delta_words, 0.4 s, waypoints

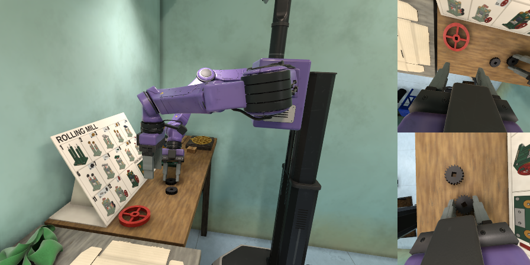R -97 432 872, -1 86 -50, -100 0 2, 42. L -129 297 656, 0 100 -1, 15 1 99, 65. Base. Camera 452, 1 25 97, 100 -4 0

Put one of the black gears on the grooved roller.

R left 1 up 31 away 3 tipaway 1 ccw 2 tipleft 1 close 13 B500500500
